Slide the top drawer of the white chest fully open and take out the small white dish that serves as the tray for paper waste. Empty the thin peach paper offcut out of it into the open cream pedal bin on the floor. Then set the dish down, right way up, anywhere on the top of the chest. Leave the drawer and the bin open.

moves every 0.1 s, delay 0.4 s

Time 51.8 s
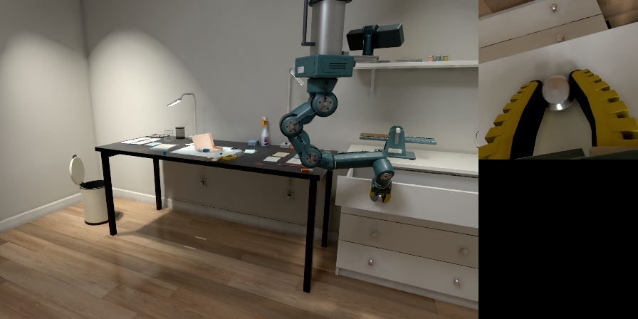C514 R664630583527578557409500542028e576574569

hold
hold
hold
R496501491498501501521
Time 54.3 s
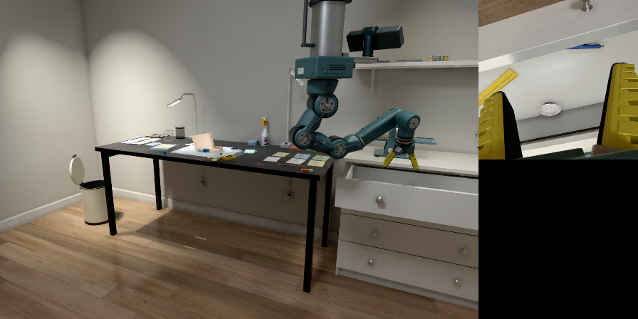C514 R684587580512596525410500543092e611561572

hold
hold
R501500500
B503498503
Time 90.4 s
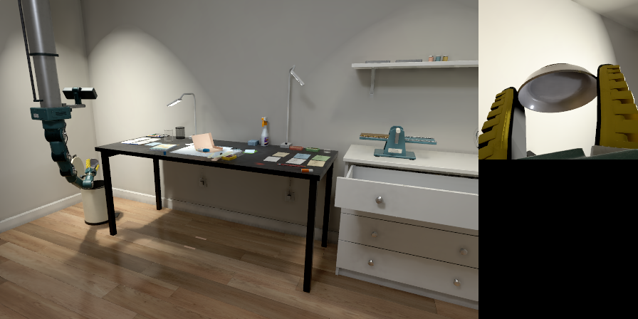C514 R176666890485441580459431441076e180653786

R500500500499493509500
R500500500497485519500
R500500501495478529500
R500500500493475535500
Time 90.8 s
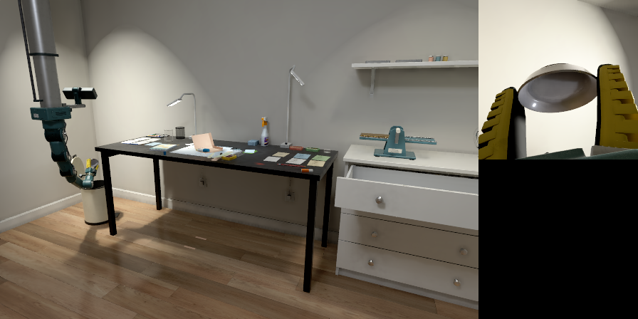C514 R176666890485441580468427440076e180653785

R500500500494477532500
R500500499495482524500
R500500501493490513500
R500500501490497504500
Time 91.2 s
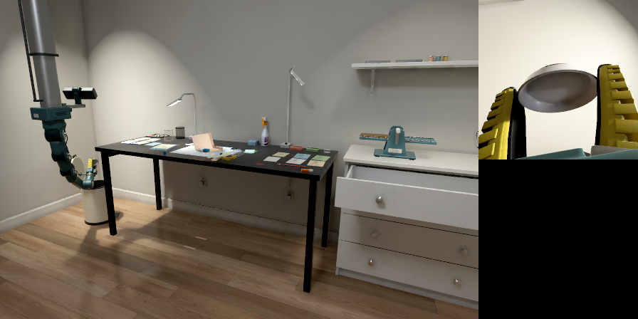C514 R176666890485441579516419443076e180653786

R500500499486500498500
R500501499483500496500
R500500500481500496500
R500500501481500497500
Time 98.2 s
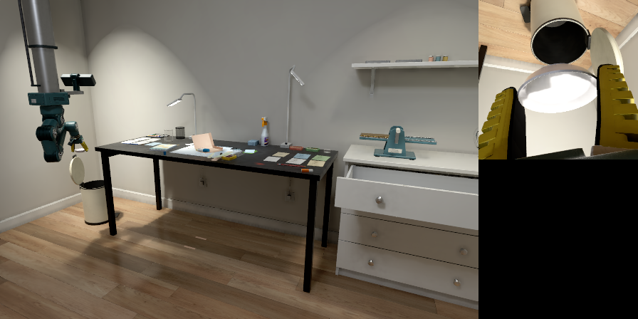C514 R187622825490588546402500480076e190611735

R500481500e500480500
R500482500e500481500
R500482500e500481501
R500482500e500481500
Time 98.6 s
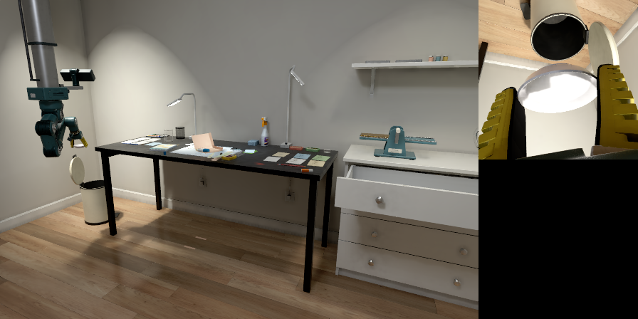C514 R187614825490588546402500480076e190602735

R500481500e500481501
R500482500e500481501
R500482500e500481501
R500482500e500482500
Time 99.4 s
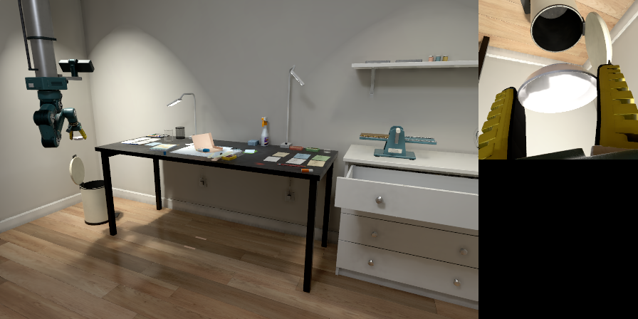C514 R187598825490588546402500480076e190586735

R500485500e500482499
R500489500e501483497
R500493500e501489498
Re500495499
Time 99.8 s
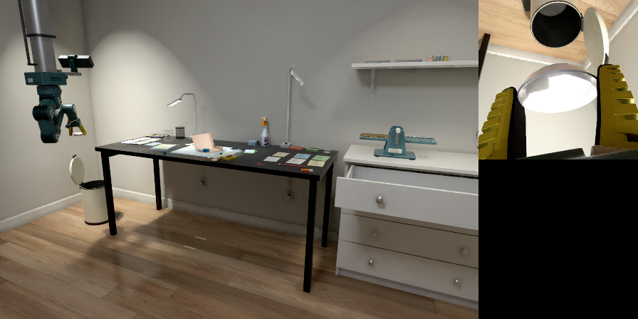C514 R187590825490588546402500480076e190579735

hold
hold
hold
B500498500
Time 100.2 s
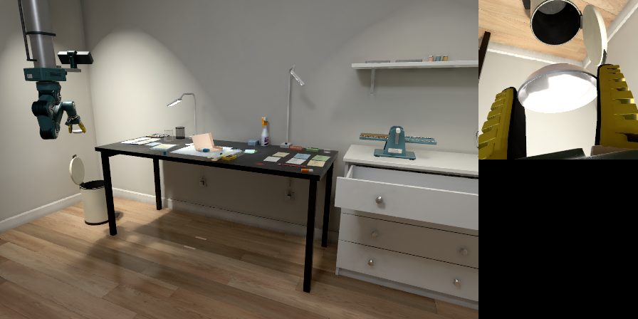C514 R187587825490588546402500480076e190574734

B500494499
B501489498
B501485497
R501500500 B500480496
B500476496
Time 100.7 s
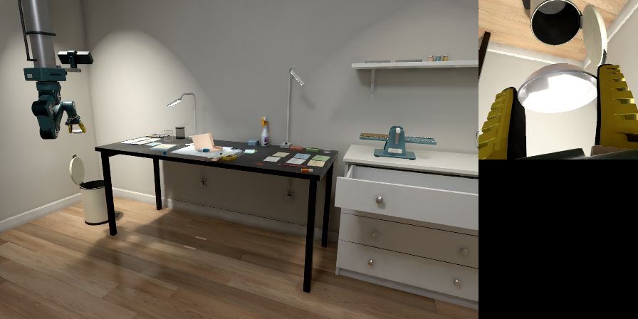C514 R187587825490588546402500480076e191574733

B501472495
B501468494
B501463494
B501459493
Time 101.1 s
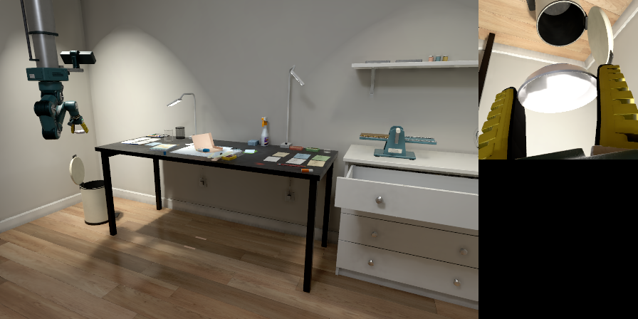C514 R196588821491588546402500481076e198574730

B502456492
B502453491
B502449491
B503445491
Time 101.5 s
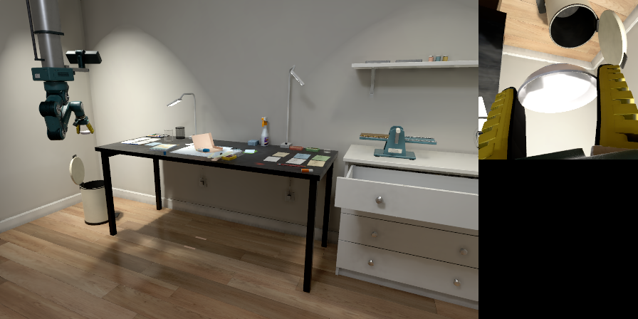C514 R211587815492588546401500483076e211574723

B504442490
B504439489
B505437489
B506434489
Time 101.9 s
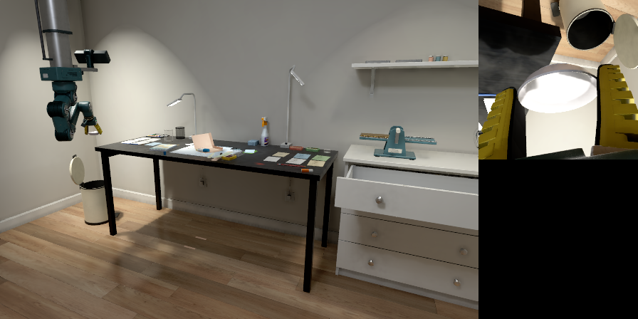C514 R232587805493588547401500486076e230574714

B507432488
B507430487
B508428487
B509427487
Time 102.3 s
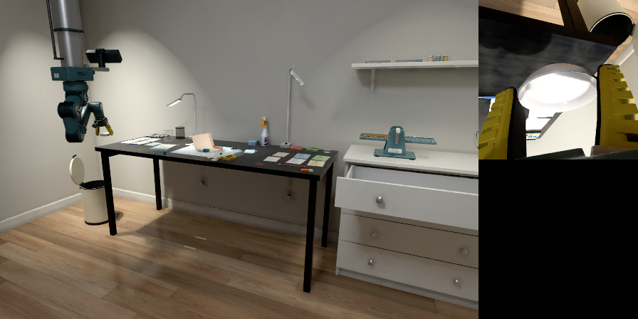C514 R259587794495588547401500489076e254574702

B510426487
B511425487
B511425487
B512424487
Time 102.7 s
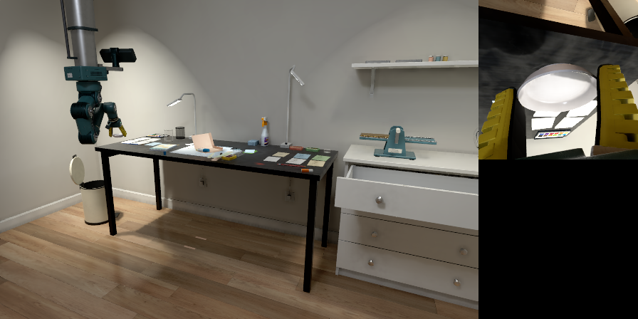C514 R285587782496588547400500492076e274574692

B513424487
B514425487
B515426487
B515426487
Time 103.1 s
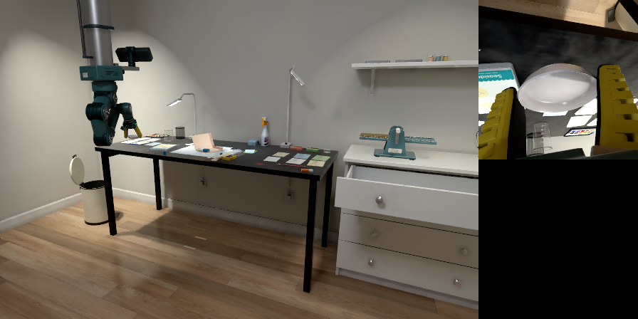C514 R321587765498588547400500496076e309574675

B515427487
B516429487
B516431487
B516433488
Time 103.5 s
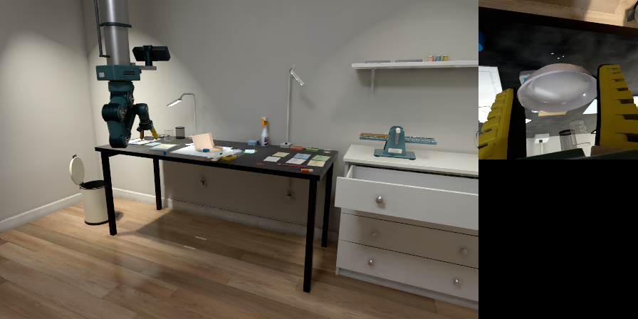C514 R354587751500588547400500500076e338574661

B517435488
B517437489
B516440489
B516443489
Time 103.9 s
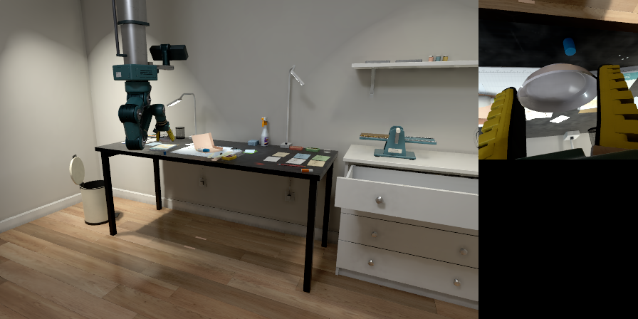C514 R384587737502588547400500504076e365574648

B516446490
B515449491
B515452491
B514456492
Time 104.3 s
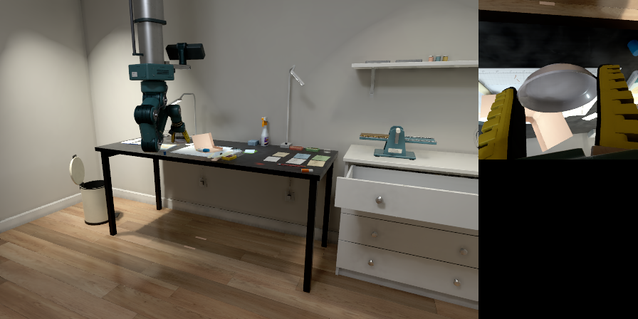C514 R411587725503588547400500507076e388574636

B513460493
B512464493
B511467494
B510471495
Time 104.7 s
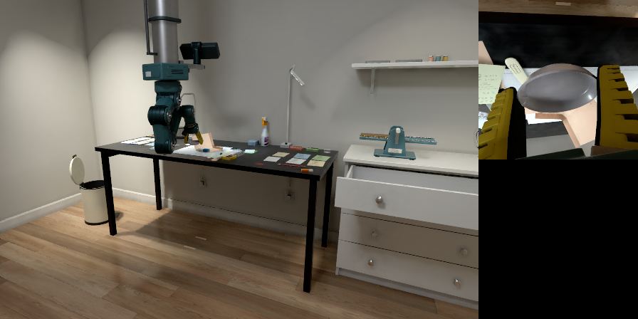C514 R430587716505588547400500510076e403574629

B508475495
B507480496
B506484497
B504488498
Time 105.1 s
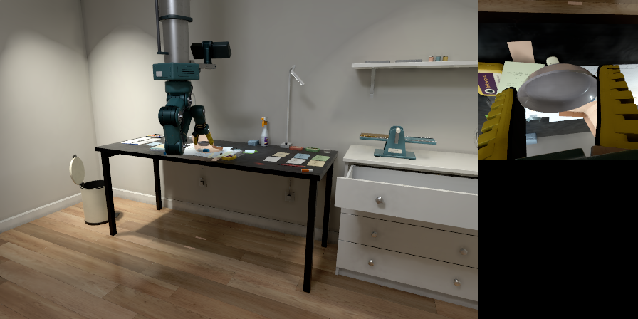C514 R447587708505588547401500512076e421574621

B503492498
hold
B501497500
B501495500
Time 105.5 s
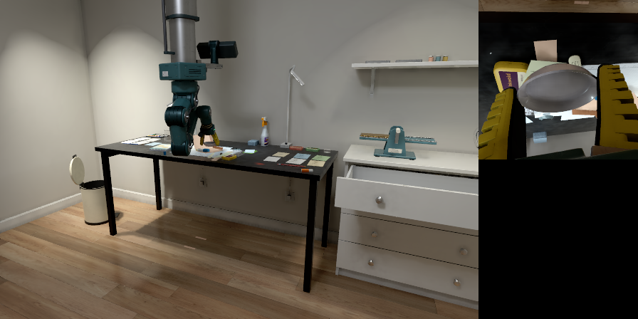C514 R455587705506588547401500513076e427574617

B503491498
B505486497
B507482497
B509477496
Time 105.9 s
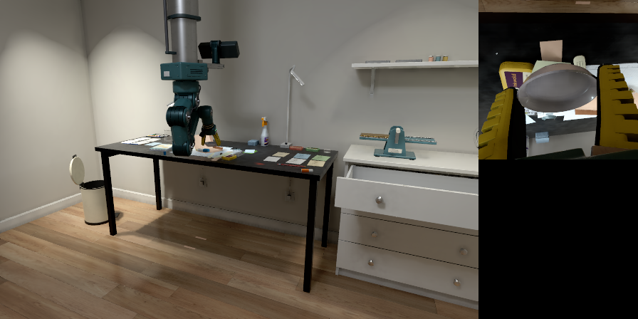C514 R456587704506588547401500513076e429574616

B510473495
B511470494
B513466494
B514462493
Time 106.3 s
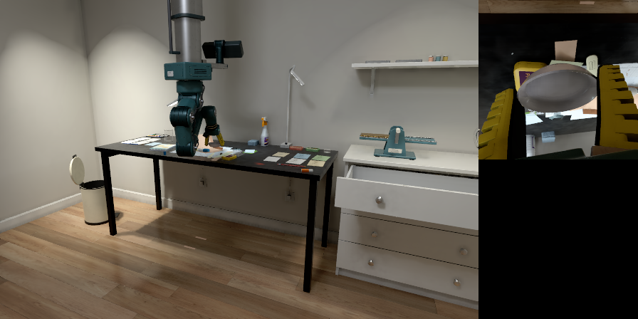C514 R464587701507588547401500514076e436574613

B516459492
B518456491
B519452491
B521449491
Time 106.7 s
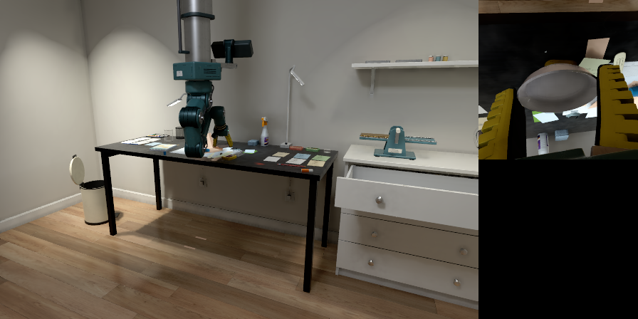C514 R476587695507588547401500516076e445574609

B523446490
B524444489
B525442489
B527440489
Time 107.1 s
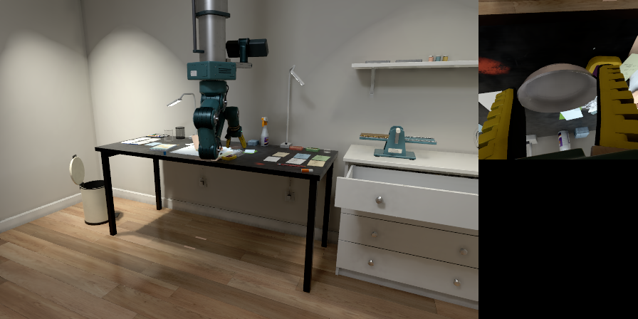C514 R497587685508588546402500518076e463574600

B528437488
B529436488
B531435487
B533434487
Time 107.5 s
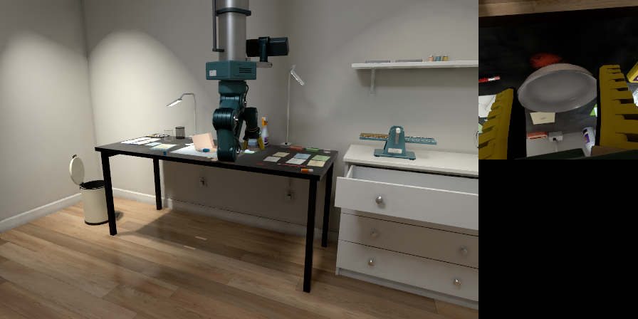C514 R527587671510588546402500522076e492574586

B534433487
B534432487
B535432487
B537433487
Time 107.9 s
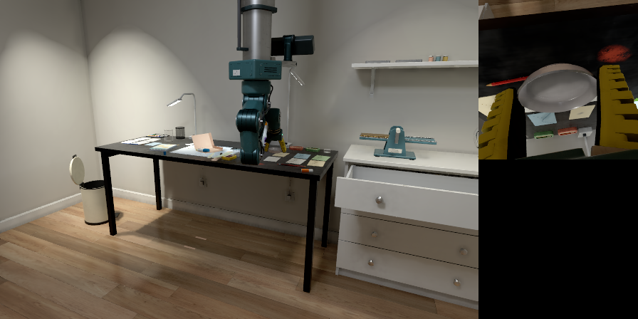C514 R557587657512588546403500526076e519574573

B537433487
B537433487
B538434487
B538436487
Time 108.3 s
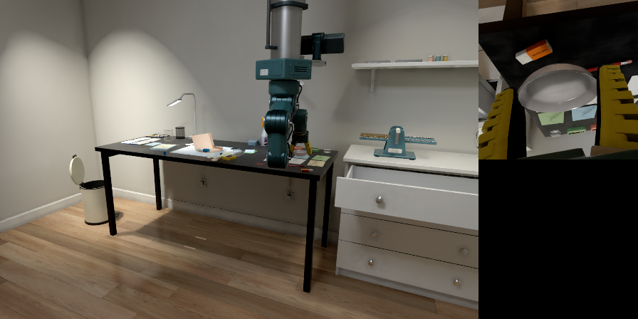C514 R589587641514588545404500529076e548574560

B538437487
B538438487
B538440488
B537442488
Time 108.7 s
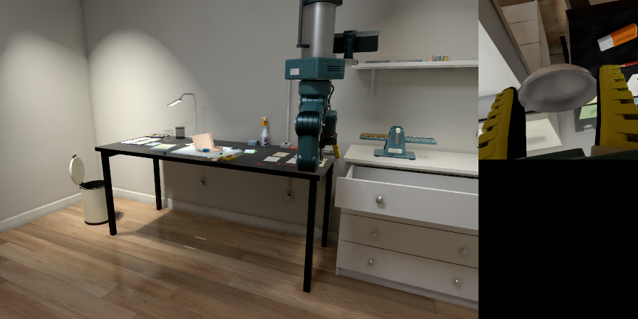C514 R621587626515588545406500533076e576574546

B536444488
B536447489
B535450490
B533452490
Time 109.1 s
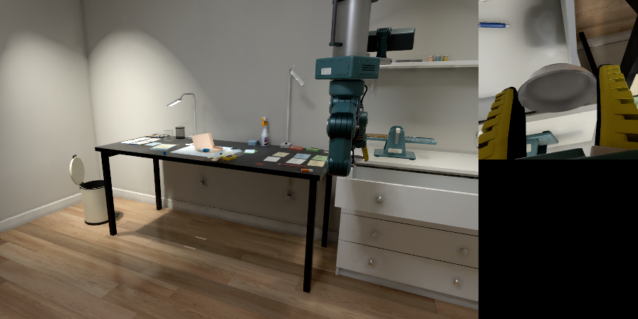C514 R650587612517588544407500536076e603574533

B531455490
B530458491
B529461492
B527464492
